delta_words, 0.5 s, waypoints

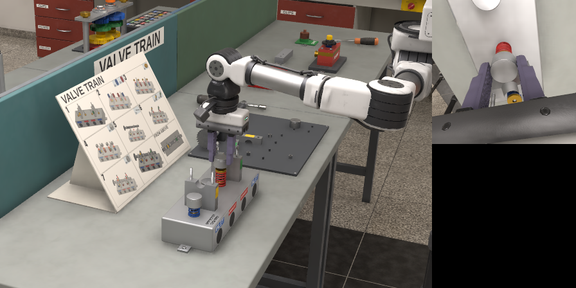R 33 680 1518, 0 100 1, -93 0 37, 32. Base. Camera 1671, 1 39 92, 100 -3 0

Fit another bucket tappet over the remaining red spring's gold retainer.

R right 1 down 28 away 1 tipaway 0 close 31
